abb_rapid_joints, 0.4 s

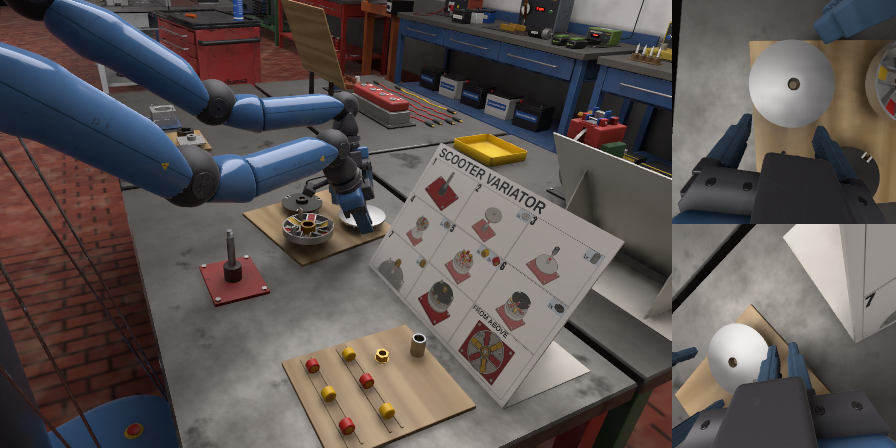R joints -32 42 49 -7 -66 47, 675 119 53, 42 12 -90, -19 -96 -22, 14. L joints 12 46 44 20 -91 -91, 683 264 54, 6 -34 -94, -98 -18 0, 82. Torso joints 665. Base. Camera 355 -810 599, 23 84 -49, 97 -24 4
T_ROB_R: MoveAbsJ [-31.6,41.8,49.5,-7.5,-66.2,46.9], vmax, fine, tool0;
T_ROB_R: g_MoveTo 14.0;
T_ROB_L: MoveAbsJ [11.9,45.7,44.1,20.2,-90.5,-91.5], vmax, fine, tool0;
T_ROB_L: g_MoveTo 82.0;
Set_torso [665.1];
Set_base [0.0,0.0,0.0];

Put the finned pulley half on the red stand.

T_ROB_R: MoveAbsJ [-32.2,44.0,41.7,-8.1,-60.6,48.4], vmax, fine, tool0;
T_ROB_L: MoveAbsJ [11.4,45.9,39.9,20.4,-86.4,-92.4], vmax, fine, tool0;
Set_base [0.1,0.1,0.0];
